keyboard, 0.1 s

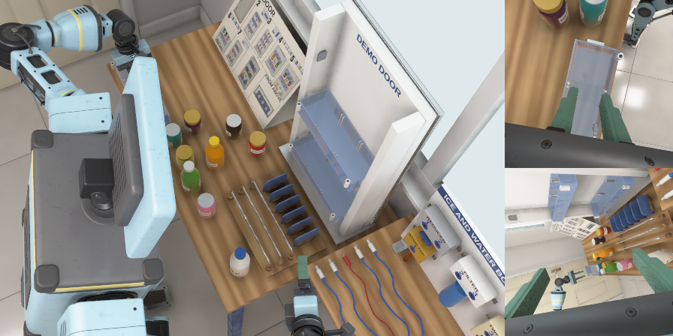R 162 1290 342, 3 46 89, 15 88 -46, 110. L -298 1557 1052, 18 94 -27, -89 4 -45, 30. Base. Camera 1712, 3 90 43, 100 -4 0

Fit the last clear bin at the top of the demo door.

L> a14 f17 w8 k1
